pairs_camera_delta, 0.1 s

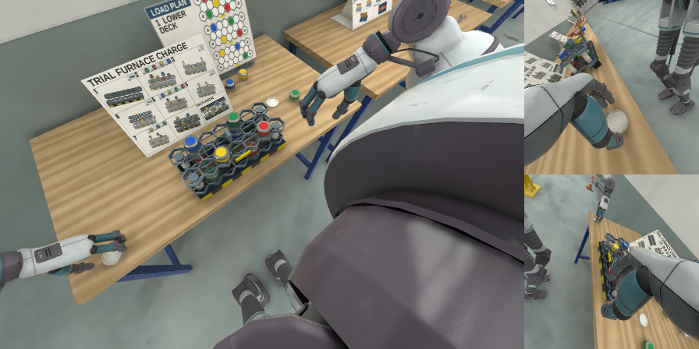R 179 -171 533, 1 43 90, -99 14 -6, 56, tips 21 20 153, 34 96 155, 9 96 155. L -476 245 556, 0 44 90, -79 56 -27, 74, tips 21 -11 153, 34 -105 155, 9 -105 154. Base. Head -38 64. Camera 651, 0 -43 -90

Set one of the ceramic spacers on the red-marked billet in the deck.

R: position x=+0 y=+0 z=+0 grip=+1 thumb thumb_x=+0 thumb_y=+0 thumb_z=+0 index index_x=+0 index_y=+0 index_z=+0 middle middle_x=+0 middle_y=+0 middle_z=+0 | L: position x=-2 y=+0 z=+1 grip=+1 thumb thumb_x=+0 thumb_y=+0 thumb_z=+0 index index_x=+0 index_y=-1 index_z=+0 middle middle_x=+0 middle_y=+0 middle_z=+0 | base forward=+0 left=+0 turn_left=+0.0
